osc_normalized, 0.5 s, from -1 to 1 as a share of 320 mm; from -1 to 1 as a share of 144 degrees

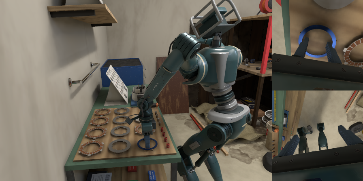R 388 -154 287, 0 0 -100, 0 -100 0, 110. L 41 548 26, -1 0 -100, 81 -58 -1, 49. Base. Camera -531 1033 536, 76 -58 -30, -62 -79 -5

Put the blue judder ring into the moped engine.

[0.000, 0.000, 0.000, 0.000, 0.000, 0.000, -1.00, 0.000, 0.000, 0.000, 0.000, 0.000, 0.000, -0.17, 0.000, 0.000, 0.000]
